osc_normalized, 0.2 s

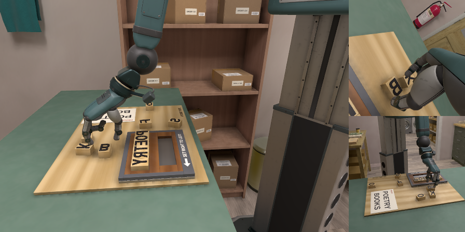R 582 -229 60, -3 -16 -99, 98 -21 0, 33, tips 15 13 125, 15 80 126, 6 43 74. Base. Camera 734 325 359, -52 -76 -39, -82 57 0

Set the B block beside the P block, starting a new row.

[-0.001, -0.005, -0.003, -0.003, 0.006, 0.001, 0.30, 0.000, 0.000, 0.000, 0.000, 0.000, 0.000, 0.000, 0.000, 0.000, 0.000, 0.000, 0.000]
